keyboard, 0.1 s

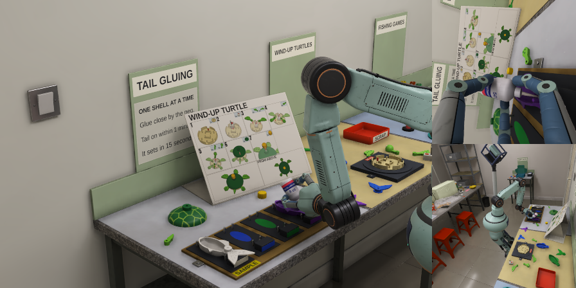R 216 746 1606, -34 20 92, -18 94 -27, 41, tips 0 -29 146, 21 13 145, -26 17 146. Base. Camera 823, -1 34 94, 100 3 0

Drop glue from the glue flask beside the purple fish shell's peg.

> r1 x15
